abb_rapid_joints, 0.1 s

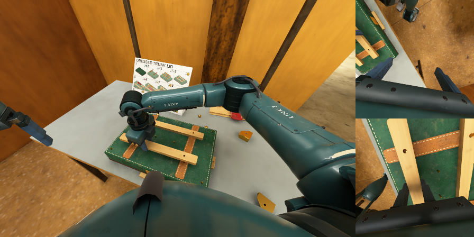R joints 84 4 -94 90 -96 87 26, 399 63 126, 0 -1 -100, 87 -50 1, 31. L joints 144 81 -121 128 -70 102 -113, 310 331 303, 1 0 -100, -34 94 0, 110. Torso joints 417. Base. Head -10 45. Camera 109 -14 547, 70 -12 -71, -17 -98 0
T_ROB_R: MoveAbsJ [84.1,4.1,-93.8,89.8,-96.1,86.5,25.9], vmax, fine, tool0;
T_ROB_R: g_MoveTo 31.3;
T_ROB_L: MoveAbsJ [143.9,80.8,-121.2,128.2,-70.3,102.3,-113.0], vmax, fine, tool0;
T_ROB_L: g_MoveTo 110.0;
Set_torso [416.9];
Set_base [0.0,0.0,0.0];
Set_head [-10.0,45.1];

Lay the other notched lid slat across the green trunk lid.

T_ROB_R: MoveAbsJ [83.6,4.1,-94.1,89.7,-96.2,86.2,25.8], vmax, fine, tool0;
T_ROB_R: g_MoveTo 0.0;
Set_base [-0.1,-0.1,0.0];
Set_head [-9.9,45.0];
